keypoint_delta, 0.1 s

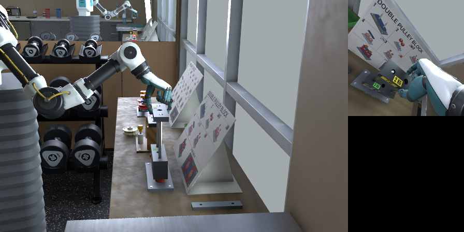R -40 406 1362, 2 99 -16, 99 0 11, 26, tips 14 18 124, 14 73 125, 6 45 62, -10 43 56, -22 42 51. Base. Camera 661, 1 30 95, 100 -2 0

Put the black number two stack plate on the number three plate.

R499502501516499501486499498t502531491i505469490m500499501r500500500l501499500 B500500500
